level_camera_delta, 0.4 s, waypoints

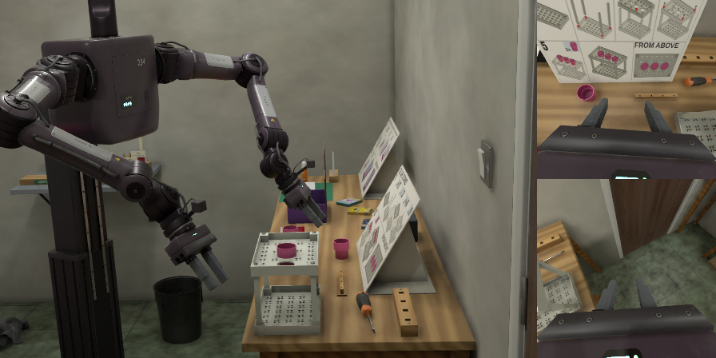R -140 572 1470, 55 77 -32, -50 0 -87, 34. L 118 624 2058, 60 79 -10, -17 1 -98, 65. Base. Camera 787, -1 23 97, 100 5 0

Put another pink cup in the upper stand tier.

R500500500500500500500 L533550579499478497500 B500500500
